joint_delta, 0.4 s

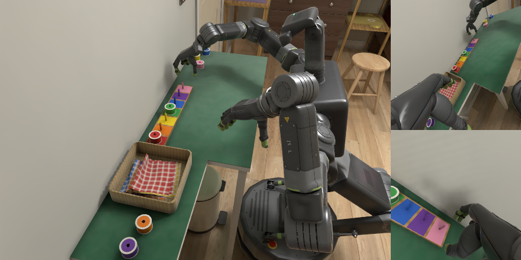R joints 118 48 -87 102 71 -80 58, 601 -214 916, 1 0 -100, 100 -6 0, 62, tips 15 8 124, 24 85 125, 6 85 126, -10 40 66, -21 39 59. L joints 127 84 -43 118 123 -110 21, 286 335 1083, 0 0 -100, -86 52 0, 96, tips 15 12 123, 21 -106 124, 4 -106 125, -13 -107 122, -28 -104 102. Torso joints 130. Base. Camera 290 914 1598, 17 -73 -67, -97 -23 -1

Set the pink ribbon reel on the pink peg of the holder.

R492600507496513522417499t500500500i500499500m500499500r500500500l500500500 L499501499501499501499500 B500500500
